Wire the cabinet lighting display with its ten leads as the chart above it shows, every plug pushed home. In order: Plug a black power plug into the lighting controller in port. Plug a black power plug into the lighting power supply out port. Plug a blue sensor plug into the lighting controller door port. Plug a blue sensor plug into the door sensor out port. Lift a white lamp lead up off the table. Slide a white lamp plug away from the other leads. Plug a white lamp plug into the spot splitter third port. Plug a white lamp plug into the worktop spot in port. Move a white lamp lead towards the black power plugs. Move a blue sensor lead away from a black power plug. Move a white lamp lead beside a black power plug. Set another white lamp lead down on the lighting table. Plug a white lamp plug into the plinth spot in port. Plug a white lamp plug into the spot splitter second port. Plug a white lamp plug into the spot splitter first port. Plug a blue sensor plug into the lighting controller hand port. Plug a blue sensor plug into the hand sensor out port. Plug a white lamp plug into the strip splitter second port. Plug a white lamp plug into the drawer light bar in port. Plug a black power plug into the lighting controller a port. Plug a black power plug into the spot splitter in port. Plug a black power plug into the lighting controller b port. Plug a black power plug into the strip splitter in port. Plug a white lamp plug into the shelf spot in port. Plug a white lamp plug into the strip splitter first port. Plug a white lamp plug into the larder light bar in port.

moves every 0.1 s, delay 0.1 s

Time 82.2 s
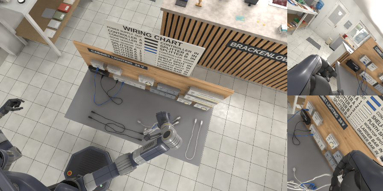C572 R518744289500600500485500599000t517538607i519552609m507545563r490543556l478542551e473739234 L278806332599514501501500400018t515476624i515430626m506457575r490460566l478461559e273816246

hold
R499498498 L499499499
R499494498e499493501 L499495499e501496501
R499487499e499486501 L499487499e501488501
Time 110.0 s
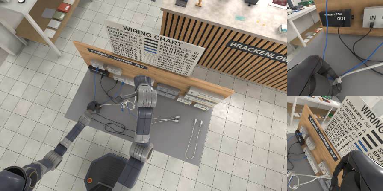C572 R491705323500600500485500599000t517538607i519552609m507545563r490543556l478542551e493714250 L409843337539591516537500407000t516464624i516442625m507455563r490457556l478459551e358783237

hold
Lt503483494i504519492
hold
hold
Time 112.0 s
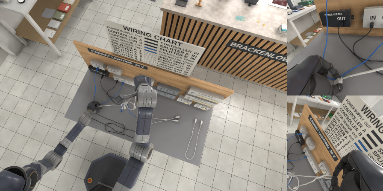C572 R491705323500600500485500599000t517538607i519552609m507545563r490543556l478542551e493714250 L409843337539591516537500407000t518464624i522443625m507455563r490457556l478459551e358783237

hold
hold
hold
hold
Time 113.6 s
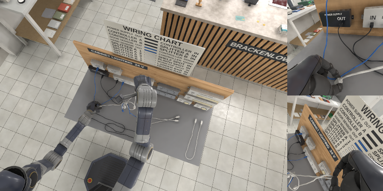C572 R491705323500600500485500599000t517538607i519552609m507545563r490543556l478542551e493714250 L409843337539591516537500407000t518464624i522443625m507455563r490457556l478459551e358783237

hold
hold
hold
L493499501500499500500t505483493i497517492
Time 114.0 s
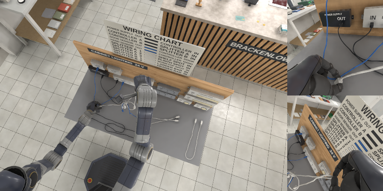C572 R491705323500600500485500599000t517538607i519552609m507545563r490543556l478542551e493714250 L409843337539591516537500407000t519464624i522443625m507455563r490457556l478459551e358783237

L486499503500498501500t503486495i496514494
L482500504500498501500t502489496i497511496
L480500504499497500500t499490497i501507498
L479500505499497501500t498491497i501506498
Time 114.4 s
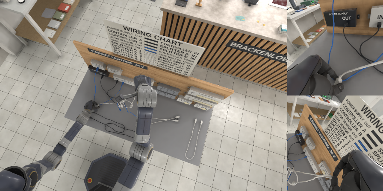C572 R491705323500600500485500599000t517538607i519552609m507545563r490543556l478542551e493714250 L401843340538591517540500408001t520465624i516443625m507455563r490457556l478459551e357784237

L479499505500498501500t499492498i501506498
L478499505500498501500t500493498i501505498e494498504
L479500505500497501500m500500501
L479500505500497501500t500493498r500500501
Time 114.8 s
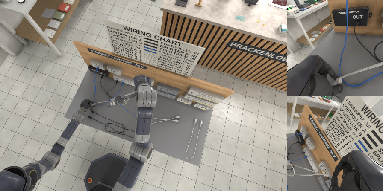C572 R491705323500600500485500599000t517538607i519552609m507545563r490543556l478542551e493714250 L392843342536592518544500410001t518465624i516442625m507455563r490457556l478459551e355783237

L479500505499497501500l501500501
L478500505499497501500t499494498i500504499m500501501r500501501
L479501504499498501500r500501501
L480500505500498501500
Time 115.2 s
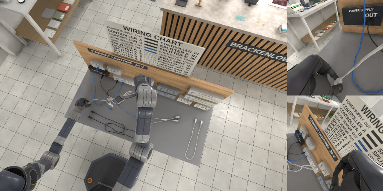C572 R491705323500600500485500599000t517540606i519550608m507545563r490543556l478542551e493714250 L383844345534592518547500412001t518464624i516441625m507456564r490458558l479459552e354783238

L481499505500498501500t499495499m500500501l500501501
L483499504500498501500i501506498
Ri501496497 L487499503500498500500m500500501
L493499501
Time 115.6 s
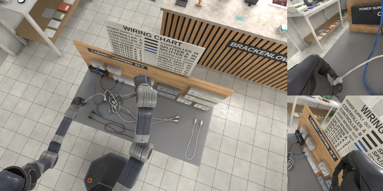C572 R491705323500600500485500599000t517540606i519550608m507545563r490543556l478542551e493714250 L376844347533593519550500413001t517465624i516441625m507456565r490458558l478460553e352782239

R500500498
Rt501502499i500498499m500500501r500500501l500500501
Ri500499499m500500503r500499502l501499502
Rm500499504r500499503l501499503
Rt500502499r500499503 Lt498495498m500500501r500500501
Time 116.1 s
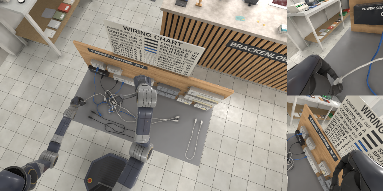C572 R491705323500600500485500599000t517540606i519551608m507545564r490543557l478541552e493714250 L375844348533593519550500413001t517465624i516441625m507456565r490458558l478460553e352782239

Rm500500502r500499502 L494499497
L484500494
Rm500500501l500500501 L477502491
Rm500500501 L475504490
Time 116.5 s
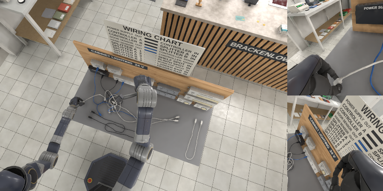C572 R491705323500600500485500599000t517540606i519551608m507544567r490541560l479541554e493714250 L371844346533593519550500413001t516465624i516441625m507456566r490458559l478460553e352783236

L478504492
L483505494
Rt501501499 L490504496t500497499i500503499
L496502497t499500500i500499500
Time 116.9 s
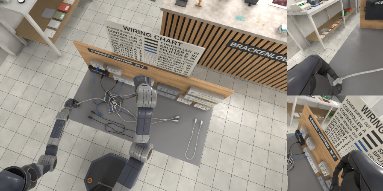C572 R491705323500600500485500599000t517540606i519551608m507544568r490541560l478541555e493714250 L362846344533593519550500413001t515465624i516442625m507456566r490458559l478460553e351783234

Ri501499499 Lt500502500i500498500
Rt500501499 Lt500503500i499497500
Lt501504500i500496500
Lt500508500i499492500m500500502r500500502l500500502
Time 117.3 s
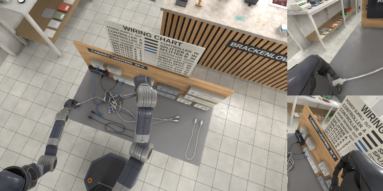C572 R491705323500600500485500599000t518540606i520551607m507544568r490541560l478541555e493714250 L362847343533593519550500413004t515467624i515439625m507456566r490458559l478460553e351783233

Lm500499503r500500503
Rt500502499i500498499 L500499499t500506500m499499504r500499503
Li500498500m499499503r500500502l500500502
Li500499500r500500502
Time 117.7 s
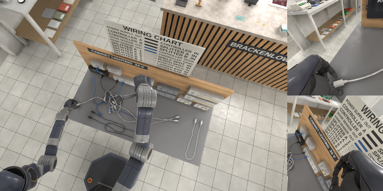C572 R491705323500600500485500599000t517540606i520551607m507544568r490541560l478541555e493714250 L362847343533593519550500413016t515475624i515432625m506455570r490458562l478460555e351783233

Lm500500502r500500502
Lm500500502r500500502l500500502
hold
Lm500500502r500501501
Lr500501501l501500501
L499493498t500501500i500499500m500501501
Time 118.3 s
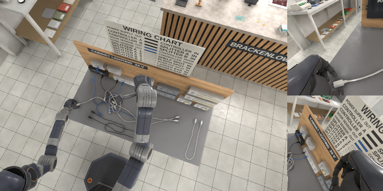C572 R491705323500600500485500599000t517540606i520551607m507544568r490541560l478541555e493714250 L362847343533593519550500413017t515475624i515431625m506456573r490459565l478460558e351783233

L498481498m500501501r500501501
L495470496501501499500l500501501
L492462492502503496500
L489459488504505491500
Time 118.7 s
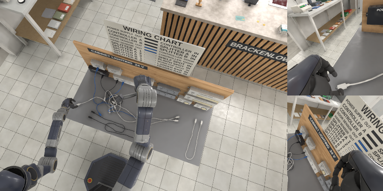C572 R491705323500600500485500599000t517540606i520551607m507544568r490541560l478541555e493714250 L360835342536591520548500412018t515476624i515430625m506456574r490460566l478461559e352784229

L487461485506507487500
L485462484507508485500l501500500
L484462484507509484500e496501493
L484462484507509484500e493500497
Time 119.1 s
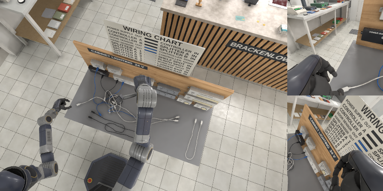C572 R491705323500600500485500599000t517540606i520551607m507544568r490541560l478541555e493714250 L354818336556580523538500407018t515476624i515430625m506456574r490460566l479461559e353785224

L484462484506509484500
L484463483505509483500
L484464483505509483500
L484464483504509482500
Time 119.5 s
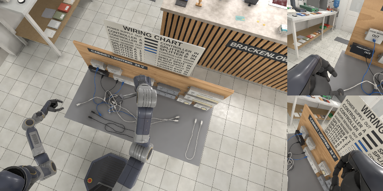C572 R491705323500600500485500599000t517540606i520551607m507544568r490541560l478541555e493714250 L348801329576561521526501403018t515476624i515430625m506456574r490460566l479461559e349785224

L484464483503509482500
L484464483503509483500
L484464483503509483500
L485464483502509483500
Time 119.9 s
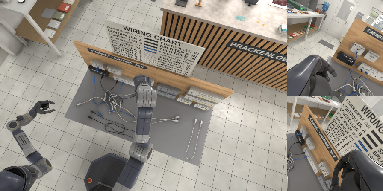C572 R490705323500600500485500599000t517540606i520551607m507544568r490541560l478541555e493714250 L342784321591539512513500401018t515476624i515430625m506456574r490460566l479461559e342782228

L485465483501509483500
Ri500498499 L487469485501508485500e481492506
L490475488500507488500
L494483491500504492500
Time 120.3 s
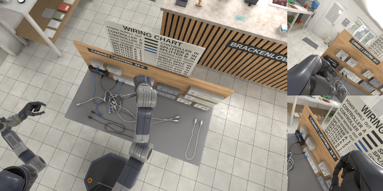C572 R490705323500600500485500599000t517540606i520551607m507544568r490541560l478541555e493714250 L336770315598517501501500400018t515476624i515430625m506456574r490460566l479461559e334779231

L498492496500502496500
hold
hold
hold
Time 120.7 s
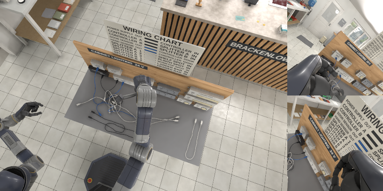C572 R490705323500600500485500599000t517540606i520551607m507544568r490541560l478541555e493714250 L335768314599514499499500400018t515476624i515430625m506456574r490460566l479461559e333779231

hold
hold
L501499498
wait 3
R501501498 L501501498
R501505498e500505500 L501506498e500506500
R501512498e500512500 L501512498e500513500
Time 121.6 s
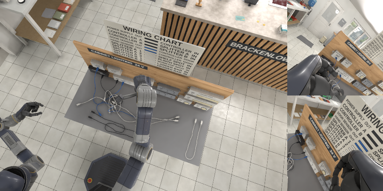C572 R490706323500600500485500599000t517540606i520551607m507544568r490541560l478541555e493715250 L335769314599514499499500400018t515476624i515430625m506456574r490460566l479461559e334780231

R500518498e500518500 L501517499e500518500
R500522498e500522500 L501521499e500520500
R501525498e500525500 L500525499e501521500
R501523498e500522500 L500523499e501521501
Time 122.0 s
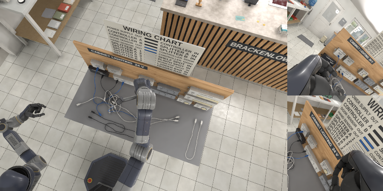C572 R490716323500600500485500599000t517540606i520551607m507544568r490541560l478541555e493725250 L335779314599514499499500400018t515476624i515430625m506456574r490460566l479461559e334789231

R501520498e500520500 L501519498e500521501
R501520498e499520500 L501520498e500521500
R501521498i500499499e499521500 L500520498e500521500
R500520498e500520500 L500519499e500521500
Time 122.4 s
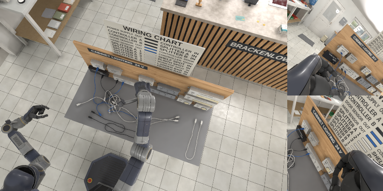C572 R491725323500600500485500599000t517540606i520551607m507544568r490541560l478541555e493734250 L335789314599514499499500400018t515476624i515430625m506456574r490460566l479461559e334798231

R500519498e500519500 L501519499e500521500
R501520498e500520500 L501520499e500521500
R501521498e499520500 L500520498e500521500
R501520498e499520500 L500519498e500521500
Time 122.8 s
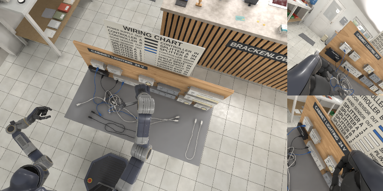C572 R490735323500600500485500599000t517540605i520551607m507544568r490541560l478541555e493743250 L335798314599514499499500400018t515476624i515430625m506456574r490460566l479461559e334807231

R500520498e500520500 L501520499e500521500
R500518498e500518500 L501518499e500521501
R501514498e499514501 L500513499e499520501
R501507498 L500506498e499512501
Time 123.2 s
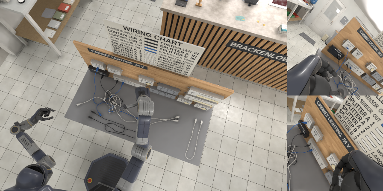C572 R490743323500600500485500599000t517540605i520551607m507544568r490541560l478541555e493751250 L335806314599514499499500400018t515476624i515430625m506456574r490460566l479461559e334816231

Le500503500
Ri500498499
hold
L501500499
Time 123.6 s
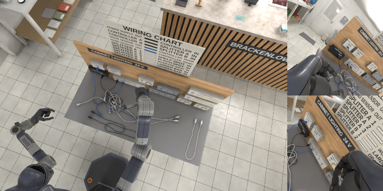C572 R490743323500600500485500599000t517540605i519551607m507544568r490541560l478541555e493752251 L335806314599514499499500400018t515476624i515430625m506456574r490460566l479461559e334817231

hold
R504504494500501502500t501500500i500501500m500500501r500500501l501499500 L507502502500500503500
R510510485499504506500t500493501i499508501m500500502r500500502l501499502 L517505506501501508500
R517516477499507511500t500486502i498517501r500498503l500499504 L527507509501503513500
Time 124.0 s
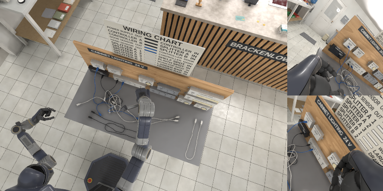C572 R492745320496600499487500599000t518539606i519553607m507544569r490541561l479540555e494755250 L338808316598519499499500400018t515476624i515430625m506456574r490460566l479461559e334818231

R522521471499508514500t499486500i497518500m500500502r500498504l500499504 L534509512500503517500
R523523467499509515500t499489501i498513500m500500502 L536510513501503518500
R523523466499509516500t499494500m500499505r500500502 L536510513501503518500
R522523466499509516500t500497500i500501500e514533479 L536511514501503518500
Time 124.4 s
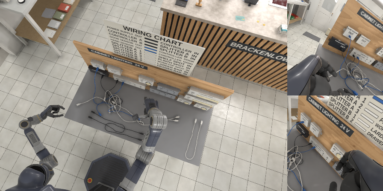C572 R501755307474597501501500600019t516524607i517571608m507544572r490539565l479539559e499770243 L353813321589544494493500400018t515476624i515430625m506456574r490460566l479461559e337818233

R522524466500509515500r500501501e520533471 L536511514502503518500
R522524466501509515500e523533464 L536511513502503518500
R522524466501509516500e522532459 L535510513502503518500
R522524466502509516500t500501500e518530456 L532509512502502516500
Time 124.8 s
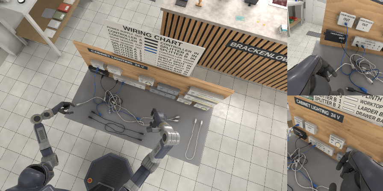C572 R509765293453588507515500599019t517523606i517571608m507543575r490540566l479539559e508785228 L368819328574567491488500401018t515476624i515430625m506456574r490460566l479461559e338818237

R522524467503508515500e513529454 L526507509502501513500
R521525466503508515500e508528452 L516505505502501508500
R520525465503509515500e504527451 L506502502
R520524466504509515500e496526457
